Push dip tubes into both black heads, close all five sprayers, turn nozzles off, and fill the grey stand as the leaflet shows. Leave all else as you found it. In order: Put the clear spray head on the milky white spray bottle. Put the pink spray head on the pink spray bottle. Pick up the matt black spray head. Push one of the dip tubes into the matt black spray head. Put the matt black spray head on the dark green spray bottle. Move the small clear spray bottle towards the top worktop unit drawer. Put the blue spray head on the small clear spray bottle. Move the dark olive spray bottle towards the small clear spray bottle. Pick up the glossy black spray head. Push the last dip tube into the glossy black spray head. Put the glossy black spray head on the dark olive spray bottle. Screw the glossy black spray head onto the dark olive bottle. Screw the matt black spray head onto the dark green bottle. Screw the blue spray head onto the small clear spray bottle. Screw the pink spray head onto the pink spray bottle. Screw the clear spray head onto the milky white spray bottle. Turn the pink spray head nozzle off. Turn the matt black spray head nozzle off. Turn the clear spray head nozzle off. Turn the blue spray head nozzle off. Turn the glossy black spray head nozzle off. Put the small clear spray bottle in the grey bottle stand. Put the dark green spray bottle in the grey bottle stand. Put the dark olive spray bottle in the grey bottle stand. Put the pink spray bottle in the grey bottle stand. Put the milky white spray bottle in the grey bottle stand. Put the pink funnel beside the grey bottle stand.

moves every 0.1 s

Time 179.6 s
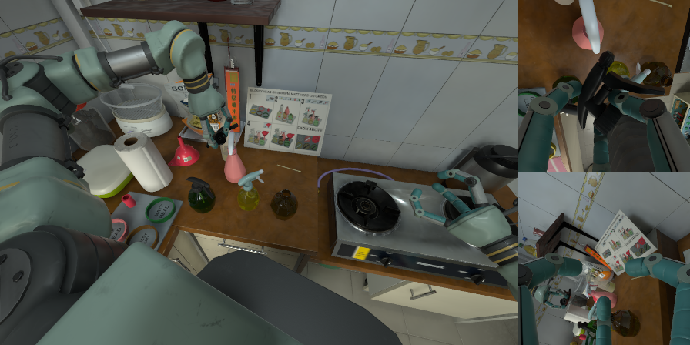C549 R602593324470500595498600500053t500466636i530517635m471517636e634586199 L469593372518598503593482531042t500514649i530479654m471477653e399543333 E527549

B499479579
B499478582
B500478583
B500478585
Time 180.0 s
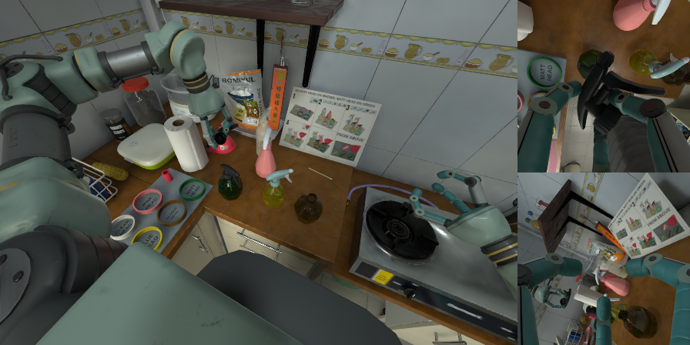C549 R602593324470500595498600500053t500466636i530517635m471517636e634586199 L469593372518598503593482531042t500514649i530479654m471477653e399543333 E527549

B499478585
B499478585
B499478584
B499478583
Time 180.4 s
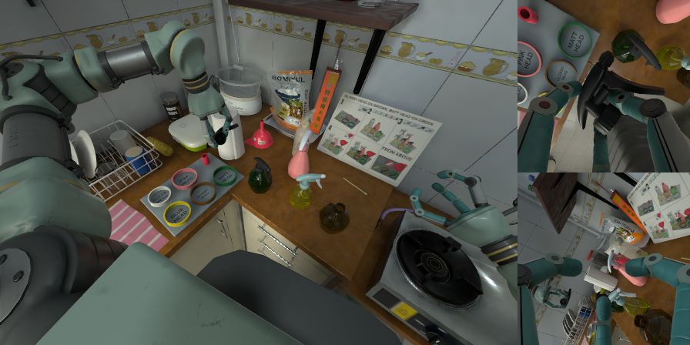C549 R602593324470500595498600500053t500466636i530517635m471517636e635585202 L469593372518598503593482531042t500514649i530479654m471477653e396543329 E527549

B499479581
B499480578
B499480575
B499481571
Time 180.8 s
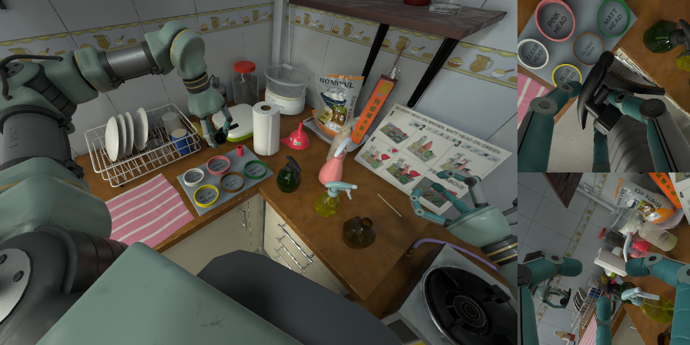C549 R602593324470500595498600500053t500466636i530517635m471517636e634586199 L469593372518598503593482531042t500514649i530479654m471477653e399543333 E527549

B499483567
B499484562
B499485556
B499486551
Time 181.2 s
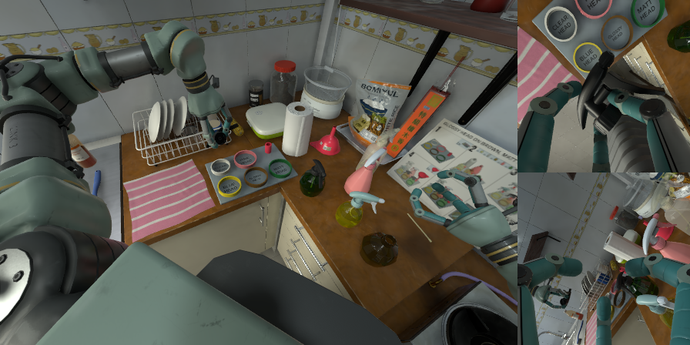C549 R602593324470500595498600500053t500466636i530517635m471517636e635586201 L469593372518598503593482531042t500514649i530479654m471477653e397543331 E527549

B499488545
B499490538
B500492531
B500494525
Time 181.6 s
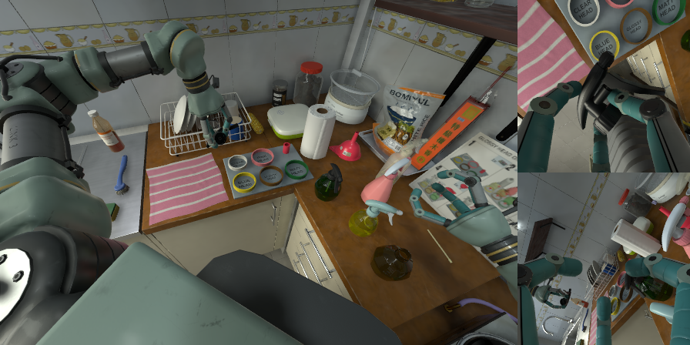C549 R602593324470500595497600500053t500466636i530517635m471517636e633586199 L469593372518598503593482531042t500514649i530479654m471477653e398543334 E527549

B499496518
B499497511
hold
hold
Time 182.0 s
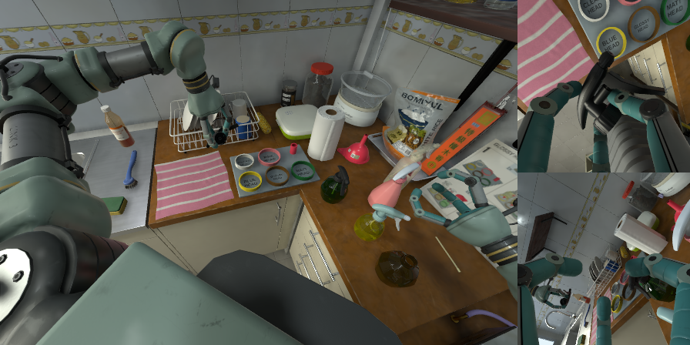C549 R602593324470500595498600500053t500466636i530517635m471517636e634586199 L469593372518598503593482531042t500514649i530479654m471477653e399543333 E527549

hold
hold
hold
hold
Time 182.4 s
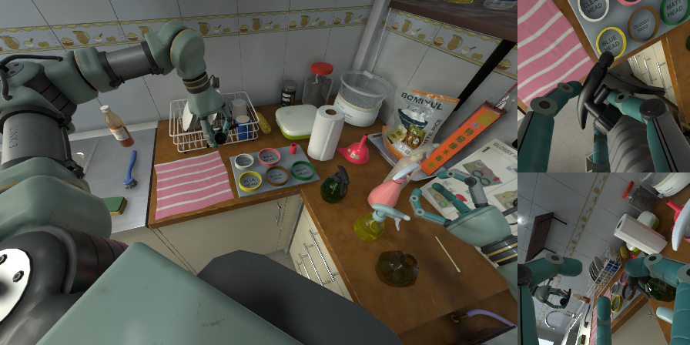C549 R602593324470500595498600500053t500466636i530517635m471517636e633586199 L469593372518598503593482531042t500514649i530479654m471477653e399543333 E527549

hold
E488500
E463500
E429500
E397500
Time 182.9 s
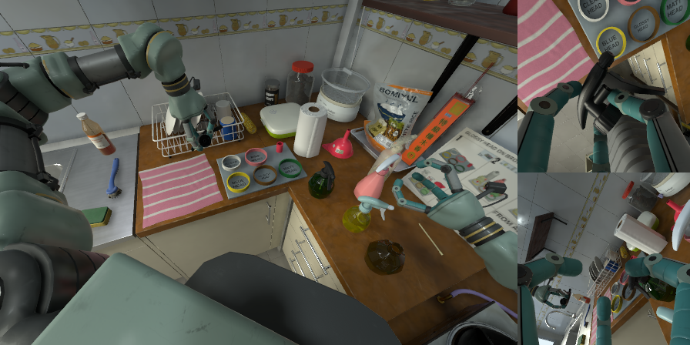C549 R590593336458500591498600499053t500466636i530517635m471517636e637586216 L452593367517598506589482542042t500514649i530479654m471477653e387543320 E520549

E377500
E372500
E385500
E413500
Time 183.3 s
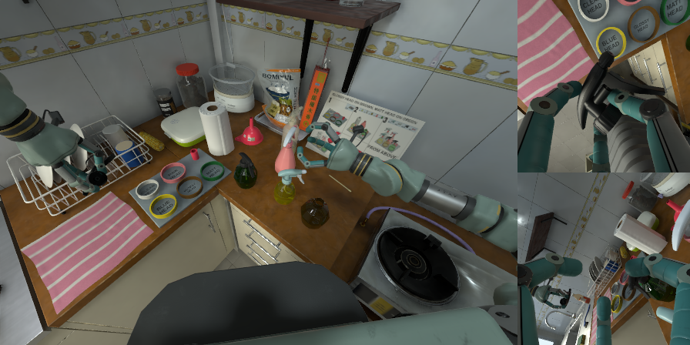C549 R526593367418500558498600498053t500466636i530517635m471517636e626586287 L391593325512598513556482581042t500514649i530479654m471477653e358543252 E490549

hold
hold
hold
hold
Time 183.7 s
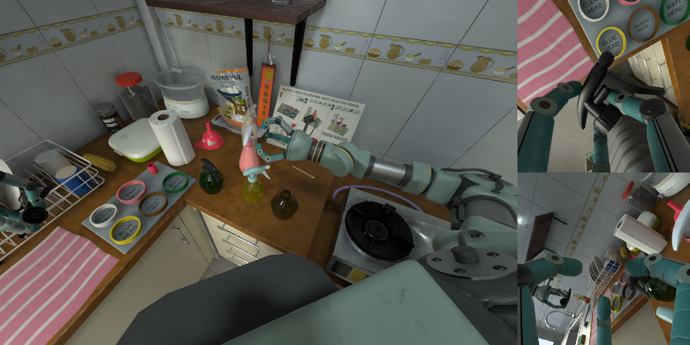C549 R502593370410500543499600498053t500466636i530517635m471517636e615586308 L377593305510598515541482589042t500514649i530479654m471477653e356543227 E480549

hold
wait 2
R513498493490501497500t500507497i495497497m505497497
R525498488480501494500t500513497i489494497m510494497
R531499487476502493500i490494498
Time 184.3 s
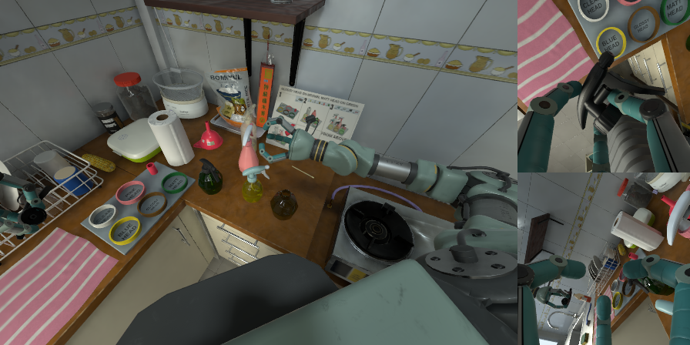C549 R503593369410503543500600492046t500470634i527516634m473516634e618581306 L376593305510598515541482590042t500514649i530479654m471477653e357543227 E480549

R529500489479502494500t500506499i495497499e520449496
R523502491482502495500t500504500i496498500m505497500e514456498
R521502493484503495500t500504499i499499499m502499499
R521504495483503495500t500502500i497498500m503498500
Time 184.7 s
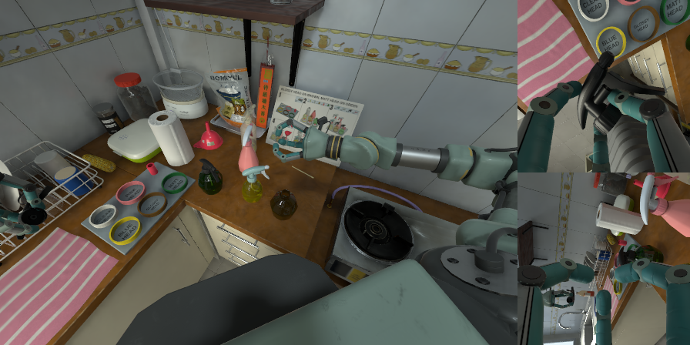C549 R513595366412522542507594466026t500480632i519511632m482510633e624566305 L376593305510598515541482590042t500514649i530479654m471477653e356543227 E480549

R526510497478505493500t500501499i495497498m505497498e509476493
R531516500472507491500t500504497i491495495m509495495
R532523505469509490500t500500499i499500499m502499499
R530528511467511489500t500499501i502501502m497502502
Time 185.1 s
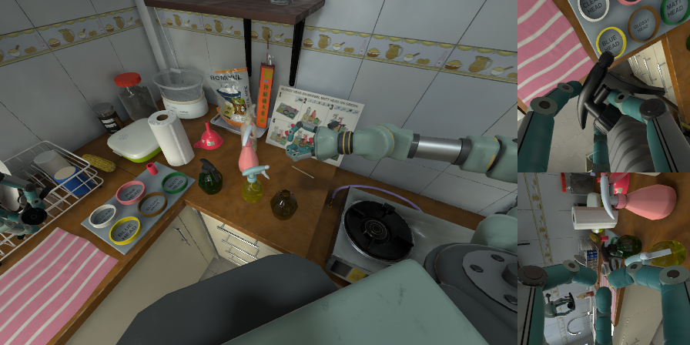C549 R523600366418542539511579440014t500483630i513507629m488507629e627559302 L376593305510598515541482590042t500514649i530479654m471477653e356543227 E480549

R525532517468514488500
R521533521469516488500i502501502
R519535523470518487500
R518535523471519486500
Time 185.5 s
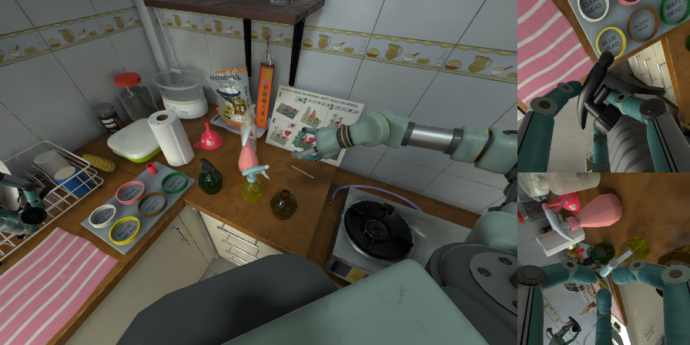C549 R531612373431565532507550414022t500481632i516509632m484510632e623559307 L376593305510598515541482590042t500514649i530479654m471477653e356543227 E480549

R517535523473520485500
R517534523474522485500
R517535523476523484500
R517535523477524483500
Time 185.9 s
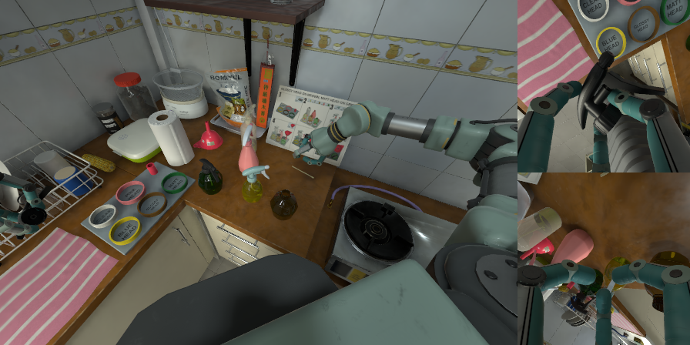C549 R538625381451584523490521403022t500481632i516509632m484510633e615561317 L376593305510598515541482590042t500514649i530479654m471477653e356543227 E480549

R517536523479525482500
R516535523480526482500
R516535523482527481500
R516535523484527481500
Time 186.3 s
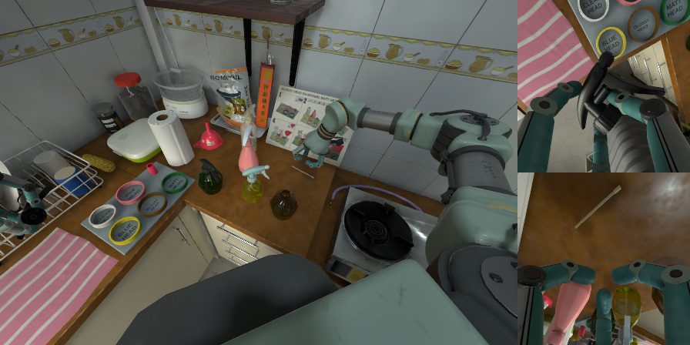C549 R544638388474596511464501407022t500481632i516509632m484510633e602563328 L376593305510598515541482590042t500514649i530479654m471477653e356543226 E480549

R516536523486527480500
R515534521488525480500
R511523514493518486500
R506511506497509492500
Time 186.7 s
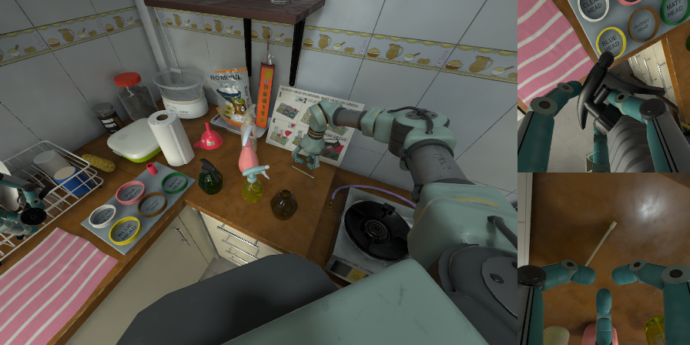C549 R550650395497600500439499421022t500481632i516509632m484510633e584567337 L376593304510598515541482590042t500514649i530479654m471477653e357543226 E480549

R503502501
hold
hold
R501501499500500500500
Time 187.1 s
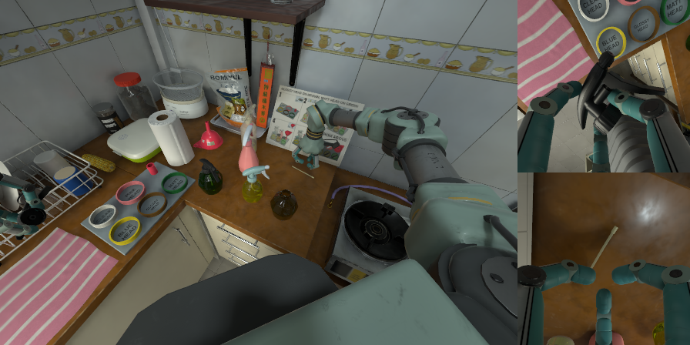C549 R550651396500600500436500423022t500481632i516509632m484510633e583568337 L376593304510598516541482590042t500514649i530479654m471477653e357543226 E480549

R500514500
R500529501
R500537501500499500500
R501537500
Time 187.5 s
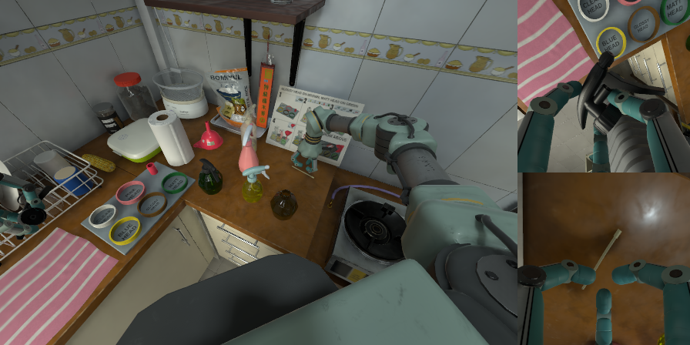C549 R550659397500600499437500423022t500481632i516509632m484510633e579572338 L376593304510598515541482590042t500514649i530479654m471477653e357543226 E480549

R501531499
R501524498
R500514498
R501506498
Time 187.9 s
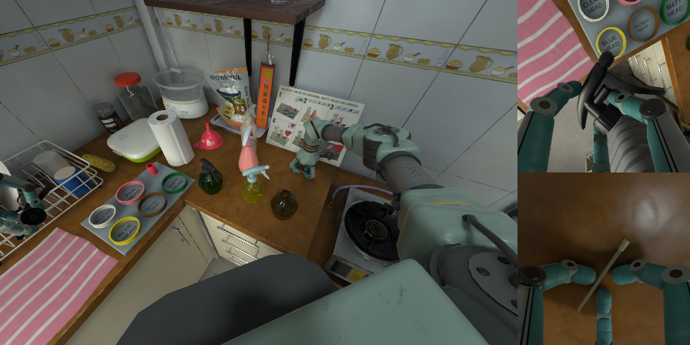C549 R550667397500600499437500422022t500481632i516509632m484510633e575579337 L376593304510598515541482590042t500514649i530479654m471477653e357543226 E480549

hold
hold
hold
Rt500504500i497498500m503498500
Rt500505500i496498500m504497500
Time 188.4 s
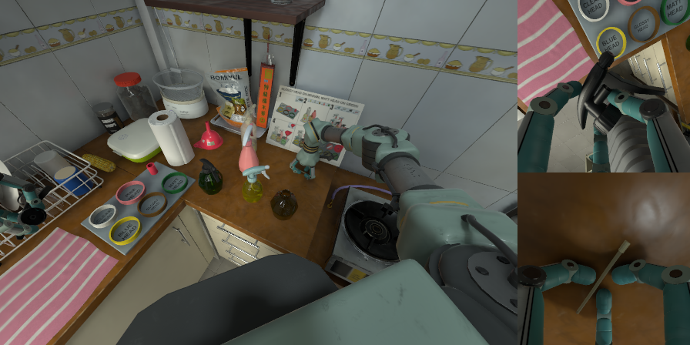C549 R551668397500600500437500422022t500482632i516509632m484510632e575579337 L376593304510598515541482590042t500514649i530479654m471477653e357543226 E480549

hold
Rt500504501i496498501m504498501
Rt500503501i496498501m504498501
Rt500504500i496498500m504498500
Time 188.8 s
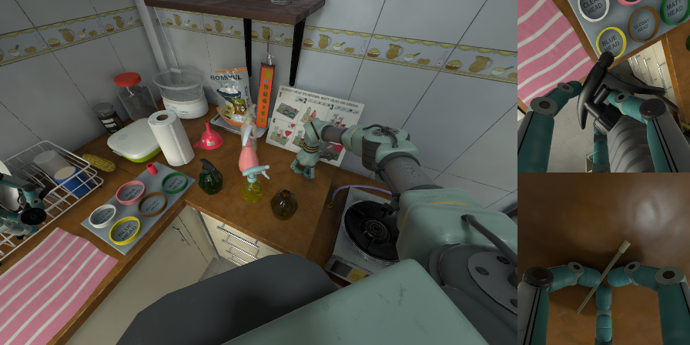C549 R551668397500600500437500422009t500488633i511506633m489506633e575579337 L376593304510598515541482590042t500514649i530479654m471477653e357543226 E480549

Rt500504500i496497500m504497500
Rt500505500i496497500m504497500
Rt500499500i496497500m504497500
Ri495497499m505497499
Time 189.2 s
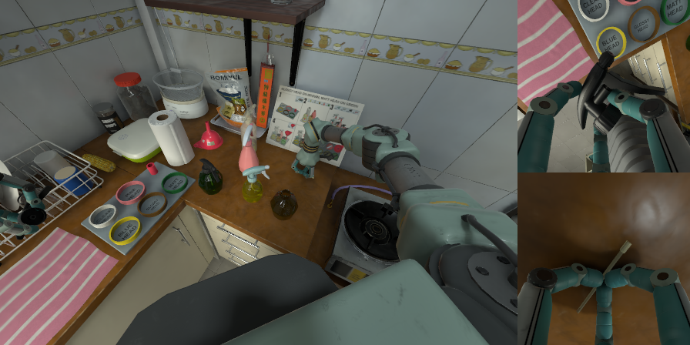C549 R551668397500600500437500422003t500490633i508505633m492505633e575579338 L376593304510598515541482590042t500514649i530479654m471477653e357543226 E480549

Rt500503498i498498497m503498497
R501501499t500506497i496497496m504497496
hold
hold
hold
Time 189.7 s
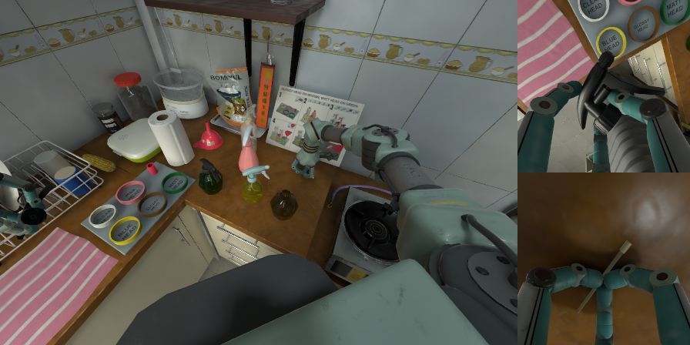C549 R551668397500600500437500422002t500490632i507505633m493505633e575579338 L376593305510598515541482590042t500514649i530479654m471477653e357543226 E480549

E508500
E532500
E565500
E592500
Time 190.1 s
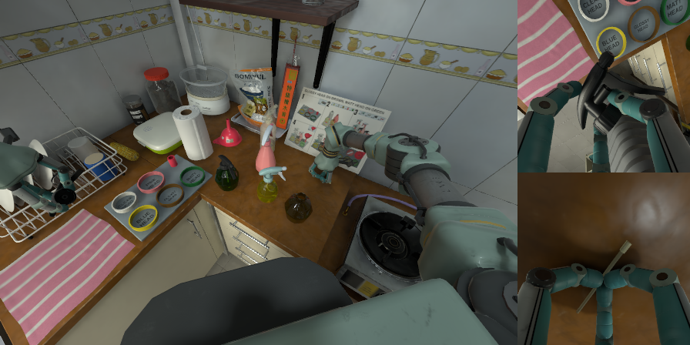C549 R576668387500600500425500433002t500490632i507505633m493505633e591579324 L390593323512598514554482582042t500514649i530479654m471477653e358543249 E489549

E603500
E591500
E561500
hold
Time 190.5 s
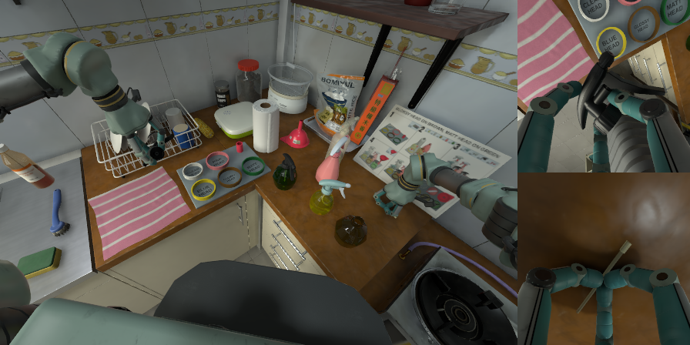C549 R626668350500600500407500464002t500490632i507505633m493505633e617579286 L429593356516598509580482557042t500514649i530479654m471477653e373543298 E510549

hold
hold
hold
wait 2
R499497498 L509497500499490494500
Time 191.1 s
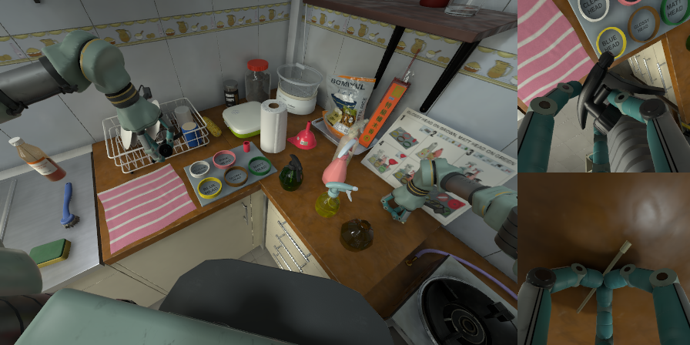C549 R629668347500600500406500466002t500490632i507505633m493505633e619579283 L432593358516598508581482556042t500514649i530479654m471477653e374543301 E511549

R499493498 L518496501497480488500
R500488498 L524495501495472484500
R500484499 L526494501494469483500
R500481498 L526494501493469482500
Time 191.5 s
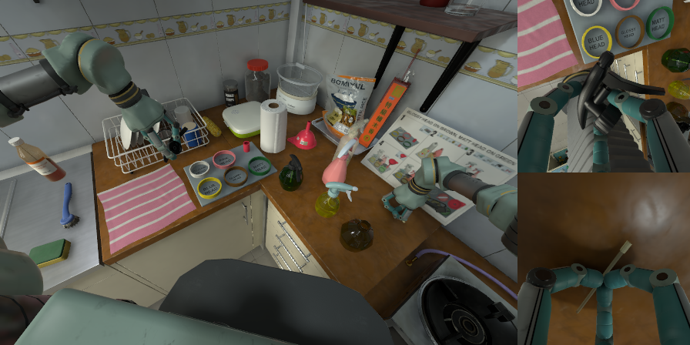C549 R628666346500600500406500466002t500490633i507505633m493505633e620577282 L439592358529595510560474576042t500514649i530479654m471477653e374545301 E511549

R499478498 L527495501491470481500
R498474498500500501500 L526495502490471481500
R496471498500499502500 L527495502488471481500
R487468497501495507500 L527495502487472481500
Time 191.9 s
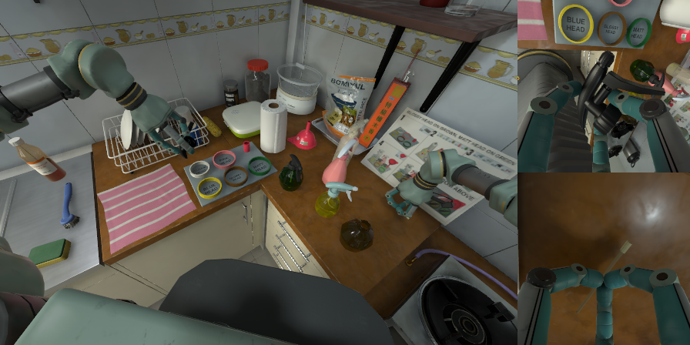C549 R628658346499600500406499466002t500490632i507505633m493505633e623572281 L448590359545589512524475594042t500514649i530479654m471477653e374549301 E511549

R477465495503491512500e512482492 L527495501486472480500
R469463494504489516500 L526495502485473480500
R465463493505487518500 L526495501484474480500
R464464493505487519500 L526495501483475480500
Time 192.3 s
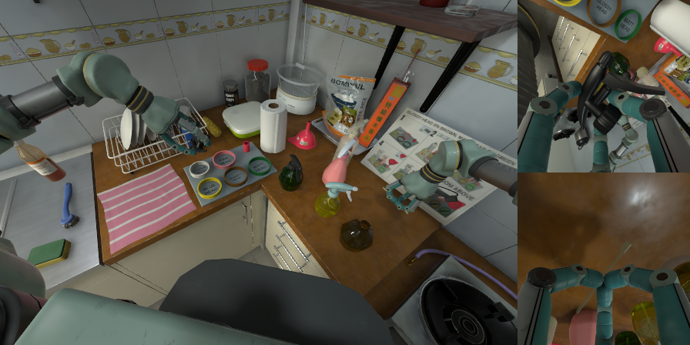C549 R619646345484599503412487455002t500490632i507505633m493505633e628566276 L457589361560579515489490599042t500514649i530479654m471477653e374553301 E511549

R464465493506487519500 L527495501481476480500
R463465493507487520500 L527495502480477480500
R463465493507487519500 L527495502479478480500
R463465493508487519500 L526495502478479479500e505512505
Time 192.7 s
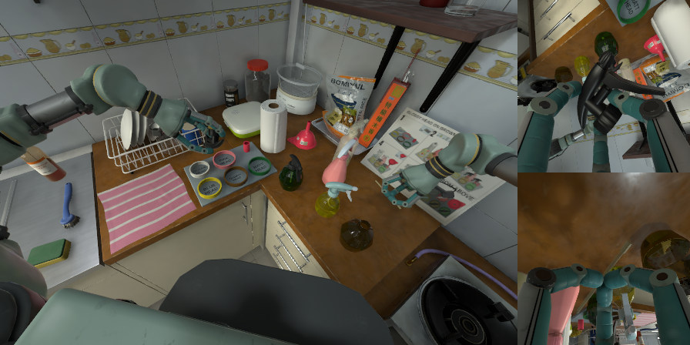C549 R606635343462592506424472441002t500490632i507505633m493505633e631564271 L467588362572567516463518591042t500514649i530479654m471477653e375557302 E511549

R463465493509488519500 L526495502478480479500e506512506
R463465493510489519500 L526496502477481479500e506512506
R463466493510489519500 L527496502476482479500
R463466494511489519500 L527496502475484479500
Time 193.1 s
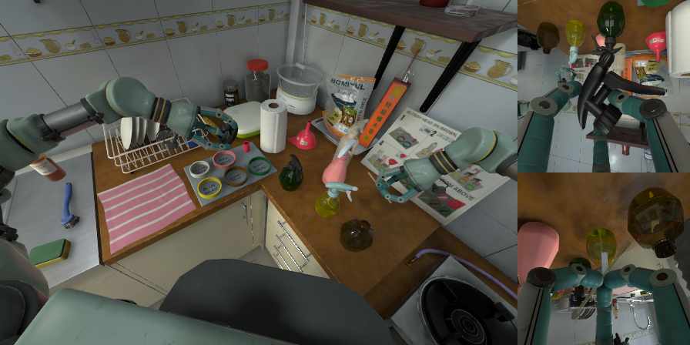C549 R592623342442581509440465428002t500490632i507505633m493505633e634564267 L476586363583553518453550572042t500514649i530479654m471477653e376561304 E511549

R462467495512489519500 L527495502474485479500
R461468497512490519500 L527496502473487479500
R460469499512491518500 L527496502473488479500
R460473505513492518500 L526496502472489479500
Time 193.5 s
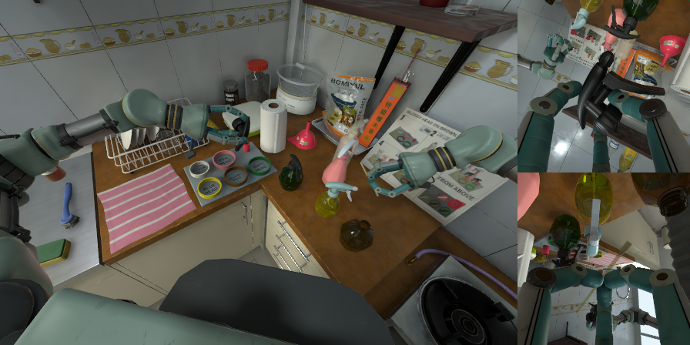C549 R579612341425565511457465417002t500490632i507505633m493505633e634567265 L486584364591537518459580544042t500514649i530479654m471477653e379566306 E511549

R458477510514492518500 L526496502472490479500
R458483516514493518500 L526495502472492479500
R458487521515494518500 L527496502471493479500
R459492526515494518500 L528496502471495479500
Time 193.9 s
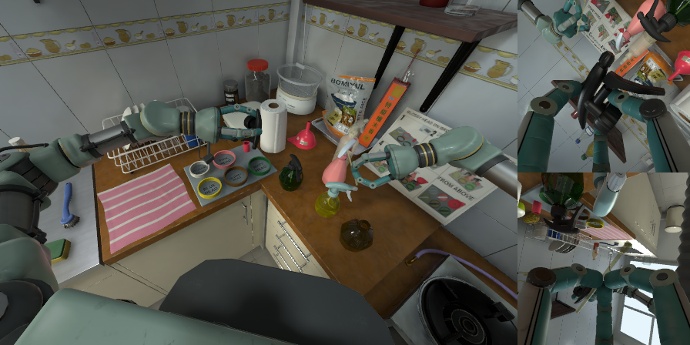C549 R565605346412547513472472408002t500490632i507505633m493505633e630573269 L495583365596520518478597511042t500514649i530479654m471477653e384574309 E511549

R460495529515495518500 L528496502471496479500
R460498531515496518500 L527496502471498479500
R461499532516497518500 L527496502470499480500
R461500532516498518500 L527495501470501480500
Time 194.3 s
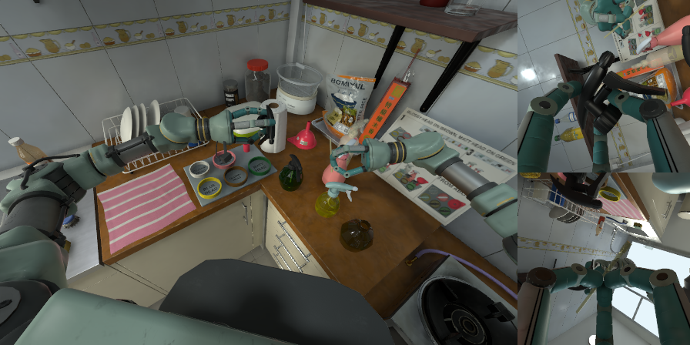C549 R551604357404525514482483403002t500490632i507505633m493505633e620583279 L505581366598502517502597476042t500514649i530479654m471477653e391583311 E511549

R462500532516498517500 L527495501470502479500
R463500527513499515500 L528496501471503479500
R465500522511500511500 L528496502471505479500
R467500515507500508500 L528496502471506480500
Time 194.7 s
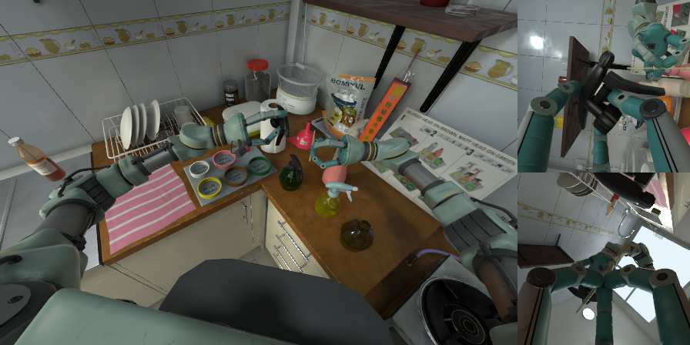C549 R540603366401507514486495401002t500490632i507505633m493505633e605591288 L513580367598487516520583448042t500514649i530479654m471477653e402594313 E511549

R469499510505500505500 L528495501471508480500
R471498506 L528495501471509480500
R474498504 L527495501473510481500
R482498501 L519497501481507487500
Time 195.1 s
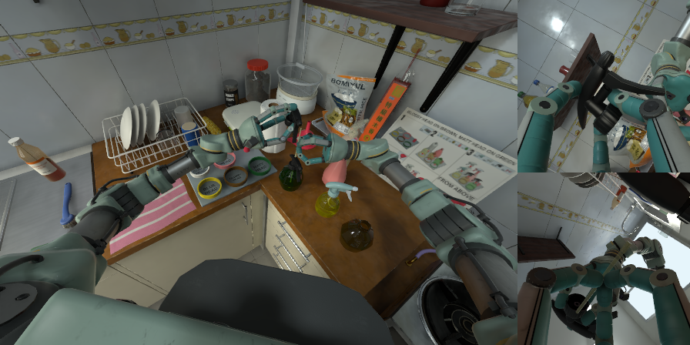C549 R529604370401500514486500401002t500490632i507505633m493505633e598594292 L523578368594468514530550419042t500514649i530479654m471477653e415604313 E511549

L510498500490504493500
R496499498
hold
hold
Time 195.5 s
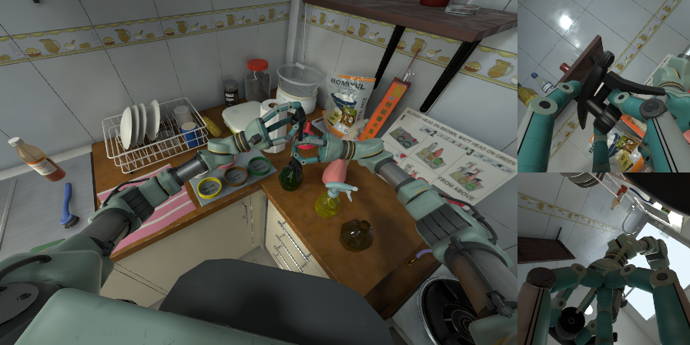C549 R526604371401500514486500401002t500490632i507505633m493505633e597594293 L526578368592463514530540413042t500514649i530479654m471477653e418606313 E511549

hold
hold
R500495498
R499491498501500501500
R499488499
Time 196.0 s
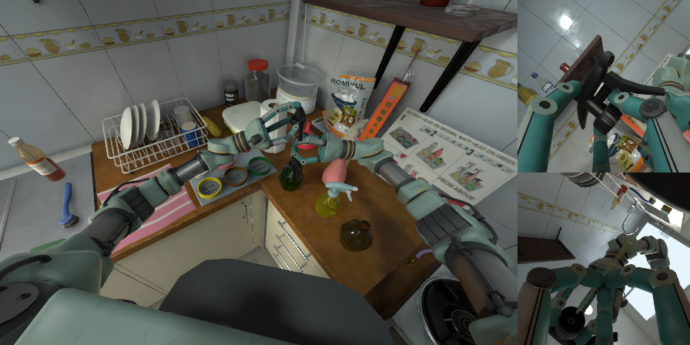C549 R526603371401500514486500401002t500490632i507505633m493505633e597594293 L526578368592463514530541414042t500514649i530479654m471477653e418606313 E511549

R499488499501500502500
R499489499501500501500
R499490498
R499491498
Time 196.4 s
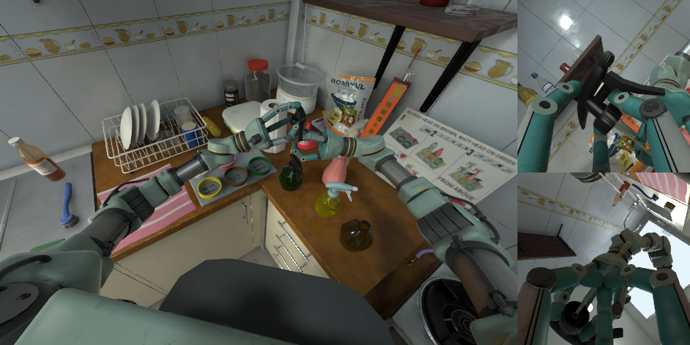C549 R526600371401498514486501401002t500490632i507505633m493505633e597593293 L526578368592463514530541414042t500514649i530479654m471477653e418606314 E511549

R500492498
R500492498
R500491498
R500490498
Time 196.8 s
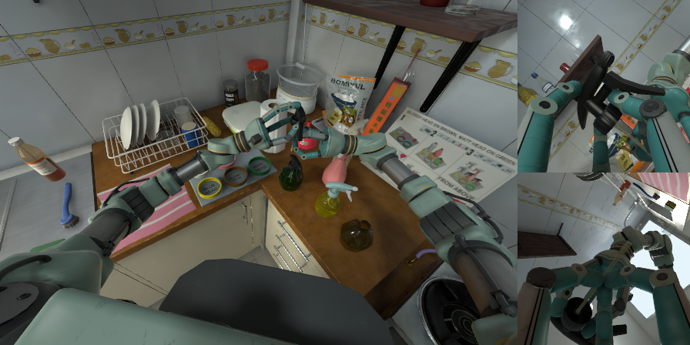C549 R526598371401498514486501401002t500490632i507505633m493505633e598593293 L526578368592463514530541414042t500514649i530479654m471477653e418606314 E511549

R500489498
hold
hold
R499498498
